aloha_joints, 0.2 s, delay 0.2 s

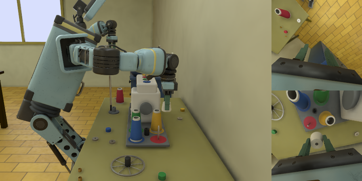R joints 120 84 -99 105 -91 86 -136, 419 -505 175, 0 -1 -100, 40 92 -1, 41. L joints 140 76 -91 115 -74 108 -127, 397 397 347, 0 0 -100, -21 98 0, 56. Torso joints 416. Base. Camera -58 -1357 517, 34 90 -27, 94 -35 0
[2.446, 1.323, -1.589, 2.001, -1.298, 1.883, -2.209, 0.51, 2.091, 1.475, -1.725, 1.828, -1.595, 1.494, -2.378, 0.37, 0.416, 0.000, 0.000, 0.000]

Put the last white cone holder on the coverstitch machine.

[2.444, 1.317, -1.591, 1.997, -1.299, 1.881, -2.208, 0.51, 2.089, 1.469, -1.726, 1.819, -1.594, 1.492, -2.382, 0.28, 0.416, -0.016, 0.024, -0.112]
